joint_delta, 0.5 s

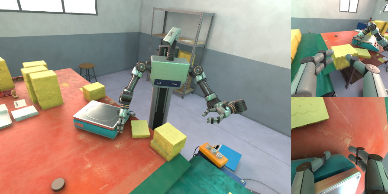R joints 17 22 116 17 -101 12, 560 -336 847, 50 -9 -86, 86 -5 51, 45, tips 0 -32 146, 12 30 147, -12 30 147. L joints 36 30 91 97 -84 40, 600 197 1041, 30 -92 -25, -95 -31 0, 30, tips 0 24 146, 12 -23 147, -12 -23 147. Torso joints 592. Camera 1373 -211 1591, -87 2 -50, -2 100 9

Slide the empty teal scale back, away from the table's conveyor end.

R469587517578530553499t500500500i500500500m500500500 L499498507497501505501t500500500i500500500m500500500
